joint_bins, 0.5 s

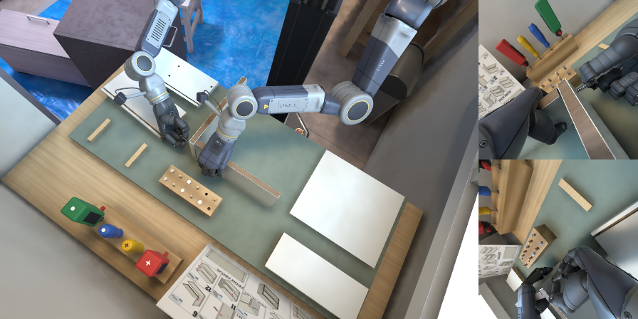R joints 81 41 -92 82 92 -57 82, 497 -173 113, 27 96 -4, 31 -12 -94, 10, tips 17 29 107, 18 65 108, 6 43 74, -10 40 66, -21 39 59. L joints -11 38 -51 70 1 -70 50, 516 -94 65, 0 1 -100, -98 21 0, 10, tips 16 -32 123, 22 -56 125, 6 -57 124, -12 -57 121, -26 -56 109. Torso joints 681. Base. Camera 762 39 840, -35 -7 -93, -38 92 7

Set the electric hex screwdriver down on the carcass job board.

130 128 129 127 129 126 126 26 128 128 128 128 128 128 128 128 128 128 128 128 128 128 128 126 131 130 125 133 126 126 0 128 128 128 128 128 128 128 128 128 128 128 128 128 128 128 128 128 128 128
